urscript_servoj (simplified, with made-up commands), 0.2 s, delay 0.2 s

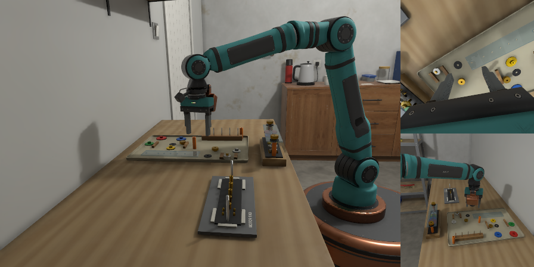R joints -9 13 91 1 76 132, 775 110 896, 1 1 -100, 83 -55 0, 66. Camera 871 1058 1160, -10 -96 -27, -99 12 -5
servoj([-0.1489, 0.2209, 1.5911, 0.0111, 1.3179, 2.3003])
rq_move(101)

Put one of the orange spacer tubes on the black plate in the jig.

servoj([-0.0453, 0.2269, 1.5980, -0.0022, 1.3082, 2.2634])
